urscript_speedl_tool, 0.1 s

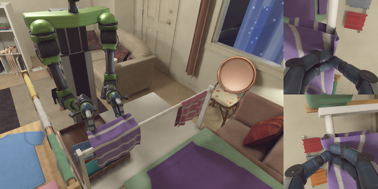R -194 621 554, 40 24 -89, -9 97 22, 0, tips 0 -6 143, 12 6 145, -12 7 145. L -65 620 651, 44 23 -87, 15 -97 -19, 0, tips 0 6 142, 12 -6 144, -12 -6 144. Base. Camera 1004, 3 59 80, 100 -5 0

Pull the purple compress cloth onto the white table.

speedl(in_tool([-0.008, 0.006, -0.108, -0.22, 0.03, 0.07]), a=5) # right
rq_move(255) # right
set_thumb([0.000, 0.000, 0.000]) # right
set_index([0.000, 0.000, 0.000]) # right
set_middle([0.000, 0.000, 0.000]) # right
speedl(in_tool([0.011, -0.004, -0.104, 0.22, 0.01, 0.00]), a=5) # left
rq_move(255) # left
set_thumb([0.000, 0.000, 0.000]) # left
set_index([0.000, 0.000, 0.000]) # left
set_middle([0.000, 0.000, 0.000]) # left
set_base([0.000, 0.000, 0.00])
